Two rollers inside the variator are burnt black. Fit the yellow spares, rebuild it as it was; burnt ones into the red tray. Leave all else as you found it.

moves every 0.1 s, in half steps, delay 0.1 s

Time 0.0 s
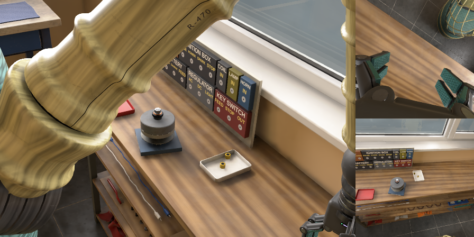C534 R580668383501600499428501569112e538500363

hold
B500500503
B502500512
B503500523
R501500506 B504500534
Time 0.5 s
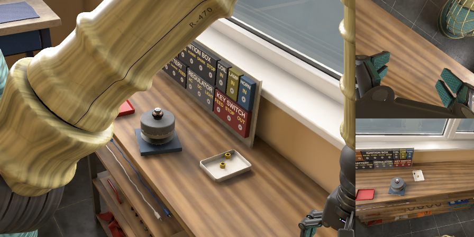C534 R580668388501600500426501568112e539500365

R499500506 B506500545
B508500554
B508500562
R499498504 B509501569
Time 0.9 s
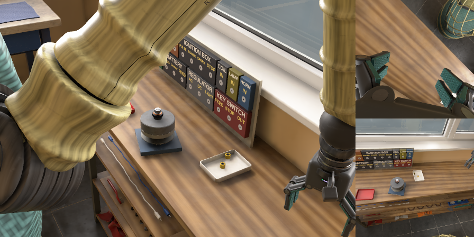C534 R578669422501600500416501554112e540500394

R497498503 B510501573
B510501576
B511501577
B511501577
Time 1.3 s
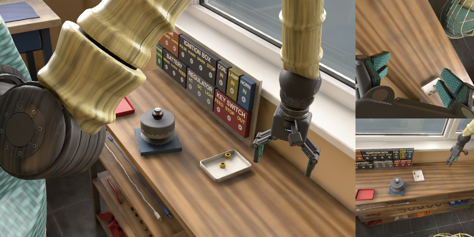C534 R565669467501600500406501534112e535500431

B510501575
B509501571
B509501565
B508501557
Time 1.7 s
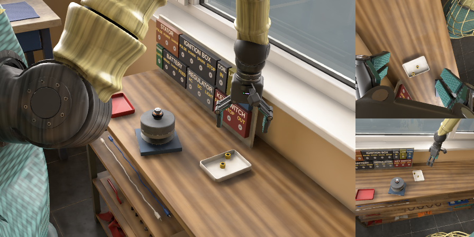C534 R543669505501600500401501512112e522500463

B507500549
R501500496 B505500539
B504500528
R501498496 B502500517
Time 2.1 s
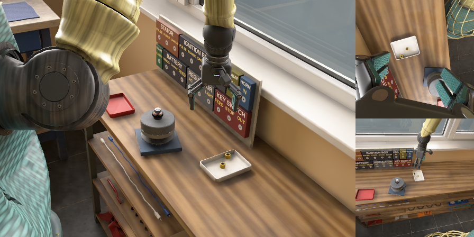C534 R528669523501600500400501500112e512500480

R503498497
hold
hold
hold
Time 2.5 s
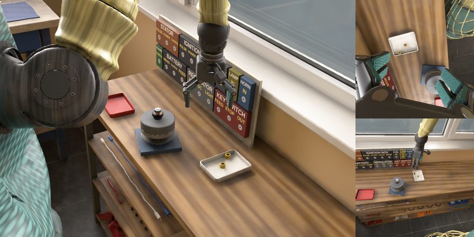C534 R527668525501600500400501499112e511500481

hold
R479498514500530500460
R459498528500562500460
R449498536500580500460
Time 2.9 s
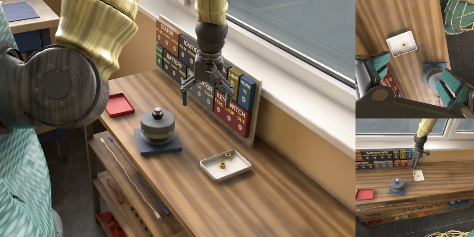C534 R523668528501600500402501522112e505499485

R449500536500586500500
R456500532500588502500
R461502528500590502500
R461502528500590502460
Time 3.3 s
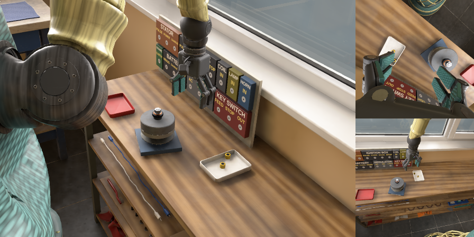C534 R514669534500600500432501573086e492500492

R459502528500588500462
R459502530500588500500
R461504528500588500500
R464506527500590500500
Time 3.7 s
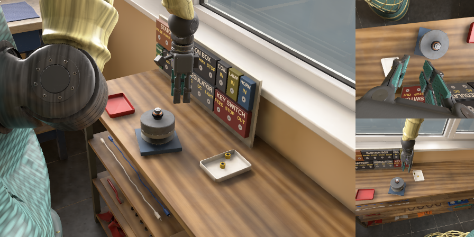C534 R504670541500600499502500600036e469504502

R466508525500590500500
R464510527500590500500
R461512528500590502500
R461518530500590500500
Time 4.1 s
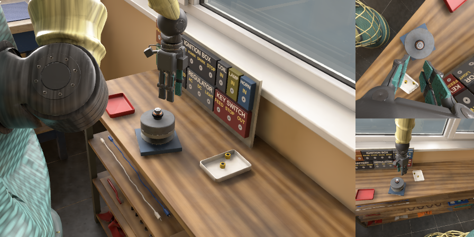C534 R496672547500600499566501575036e449511509

R463526529500588500500
R469536522500576500500
R481538514502560500500
R490524506502534500500
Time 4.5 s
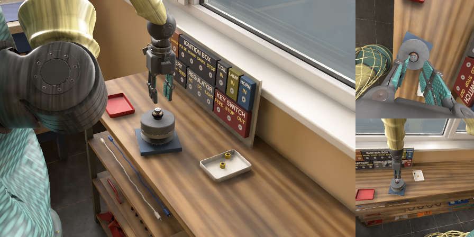C534 R490680552500600500596500527036e434522515

R496508501
hold
R498498498500500500500
hold
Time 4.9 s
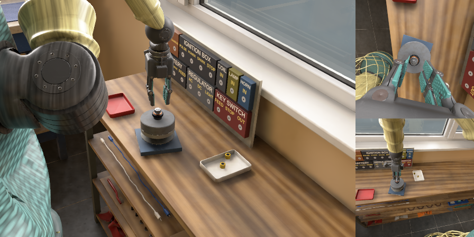C534 R489681552500600500597500523036e434523515

hold
R498522500500500500493
R496542501
R496544501
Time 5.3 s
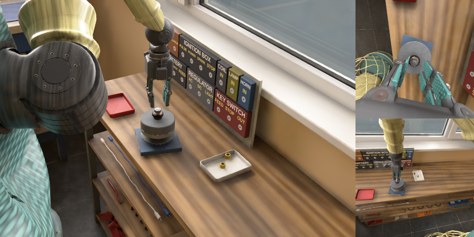C534 R489685552500600500597500522029e436525517

R500532502
R500516498
hold
R498498500
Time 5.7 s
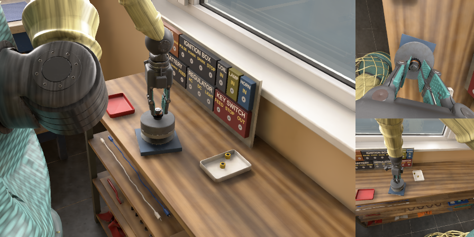C534 R489690552500600500598500522029e438528519

R498498502500500500471
hold
hold
hold
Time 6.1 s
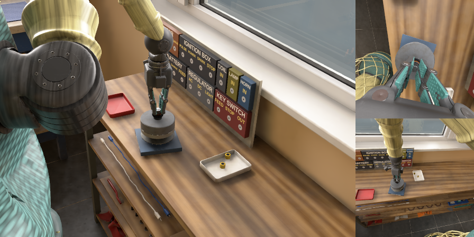C534 R488689552500600500598500522015e438528519

hold
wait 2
R502500498500454498500
R502500498500408498500
R502500498500390500500
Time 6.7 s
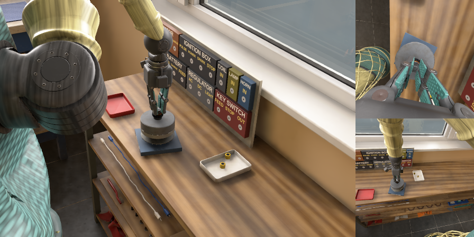C534 R488689552501600500585499553015e443525518

R502500498500388500500
R502500498500388500500
R502500498500390502500
R503500497500390502500
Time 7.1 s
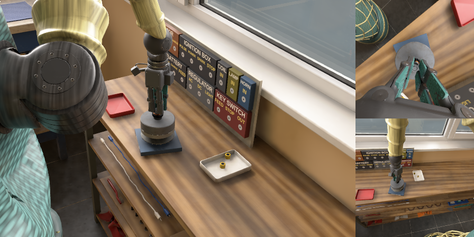C534 R488689552501600500527500596015e455521517

R503500497502390500500
R503500497502390500500
R503500497500390500500
R503500497500388500500
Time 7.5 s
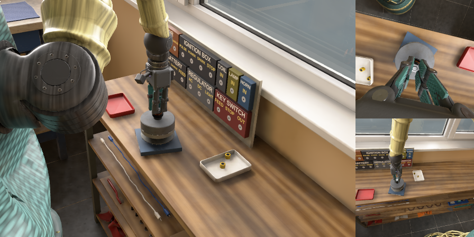C534 R488689552500600500447500585015e469519514

R503500497500390500500
R503500495500390500500
R505500495500390500500
R505500495500390500500
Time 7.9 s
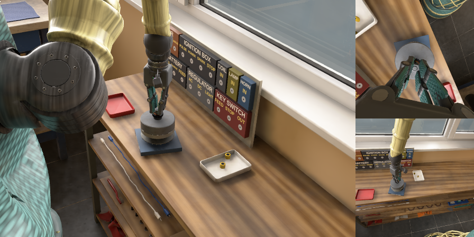C534 R488689552500600500400500506015e483518511

R505500495500390500500
R505500495500390500500
R505500495500390500500
R505500495500390498500
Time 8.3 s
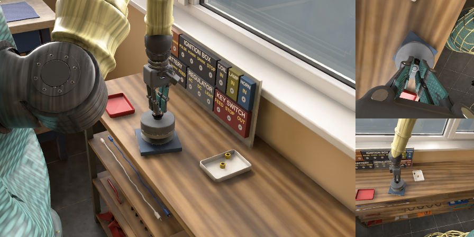C534 R488689552500600500428500430015e495519508

R505500495500390498500
R505500495500390500500
R505500495500390500500
R507500495500390500500
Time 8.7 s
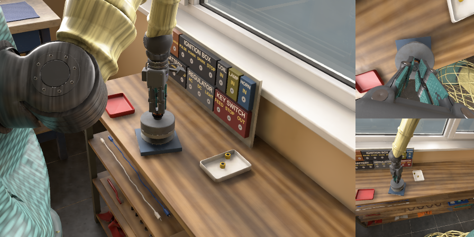C534 R488689552500600500504500400015e508522504

R505502495498388500500
R505502495500390500500
R505502495500390500500
R508502493498390500500
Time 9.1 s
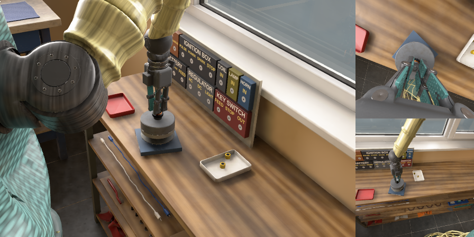C534 R488689552500600500577501436015e523529499

R508502493498390500500
R506502493500390500500
R505502495500398500500
R507502495498436498500
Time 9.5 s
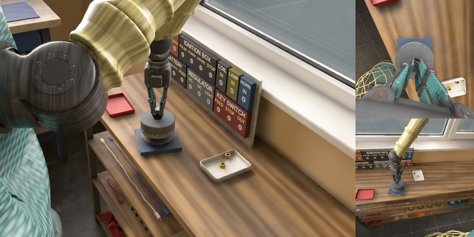C534 R488689553499600501599501512015e535536494

R507502495498476498500
hold
hold
R500500498500500500500
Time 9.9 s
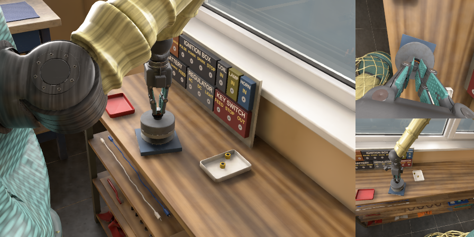C534 R488689553499600501597501523015e536537493

hold
hold
R502500498
R498500500500500500500
hold
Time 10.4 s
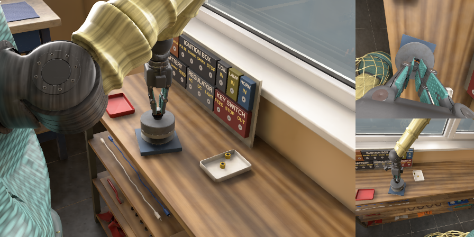C534 R488689553499600501597501523015e536537493

hold
hold
hold
hold
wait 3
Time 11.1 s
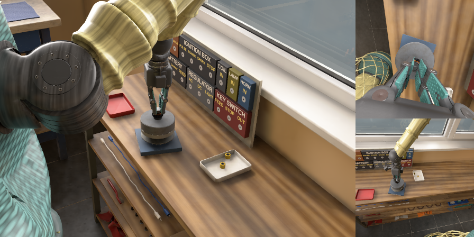C534 R488689553499600501597501523015e536537494

R500500498498504500514
R505502497498516498500
R505502497498552498500
R500498498500588500500
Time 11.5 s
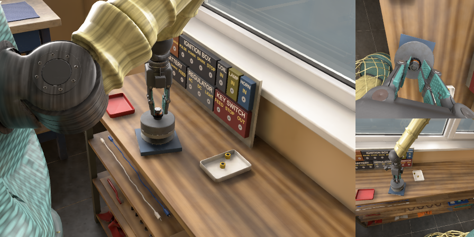C534 R488689552500600500600500505029e533535495

R498498500500606500500e453468519
R498498498500608500500
R500500500500608500500
R500498500498610500500
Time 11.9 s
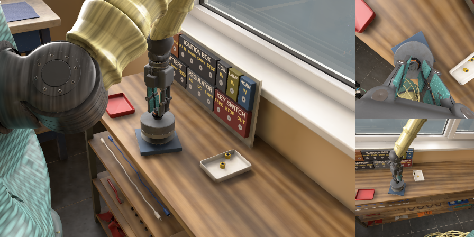C534 R489689552500600500572501431029e522528499

R498498500498610500500
R498498500500608498500
R498500500500608498500
R498498500500608500500
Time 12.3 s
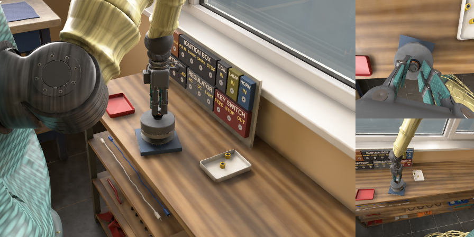C534 R488689552500600500497500400029e506522505

R498498500498608500500
R500500500498610500500
R498500500500608500500
R498500500500608500500
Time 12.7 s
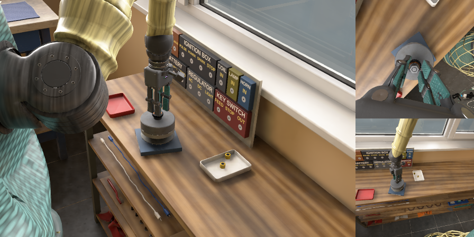C534 R488689552500600500424500435029e493519508

R500498500498608500500
R500498502500608500500
R498500500500608500500
R498500500498608500500
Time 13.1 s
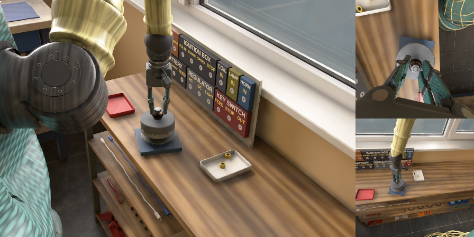C534 R488689552500600500401500512029e482518511

R498498500498608500500
R498498502500608500500
R500500500500608500500
R500500500500608500500
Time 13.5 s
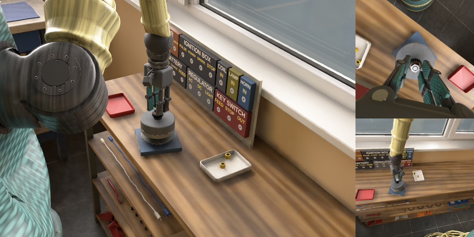C534 R488689552500600500442500582029e471518514

R498500500498608500500
R498500500498608500500
R498498502500608500500
R500498500500608500500
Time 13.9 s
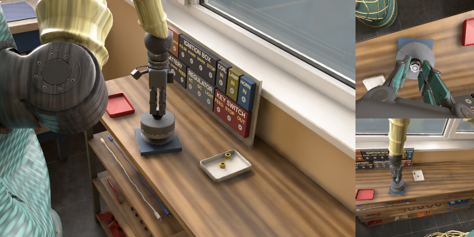C534 R488689552500600500521500598029e458521516

R500500500500608500500
R498500500500608500500
R498500500500608500500
R500498500500600500471
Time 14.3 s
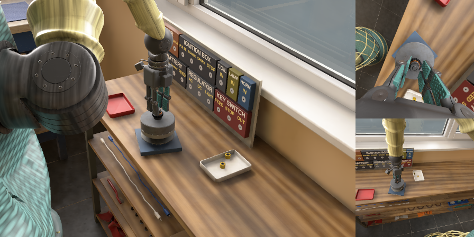C534 R488689552500600500586500550029e442525518

R500500500500564500500
R500500500500518500500
R500500500500460500500
R500500500500412500500
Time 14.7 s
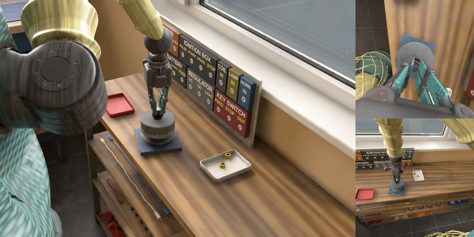C534 R488689552500600500593500536015e439527519

R500500500500394500500
R500500500500390500500
R500500500500390500500
R500500500502390500500
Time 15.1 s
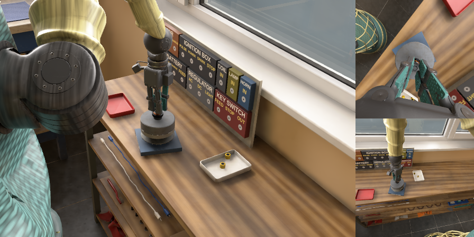C534 R488689552501600499537500593015e454521517

R500500500502390502500
R500500500500390502500
R500500500500390500500
R498500500502392500500
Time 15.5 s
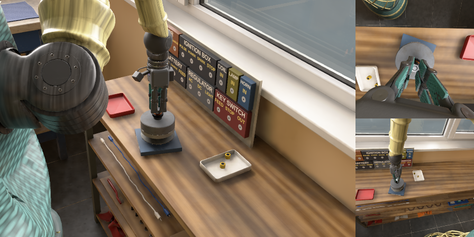C534 R488689552501600500455501589015e467519514

R500500500502392502500
R500500500500390500500
R500500500500390500500
R500500500500392500500
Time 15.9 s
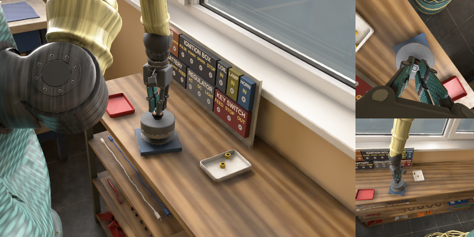C534 R488689552501600500403501526015e479518512

R500500500500392500500
R500500500500390502500
R500502500500390502500
R500502500502392500500
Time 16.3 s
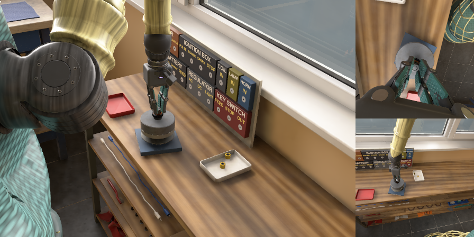C534 R488689552500600500411500455015e487518510

R500502500502392502500
R500502500500390502500
R500502500500390500500
R500502500500390500500
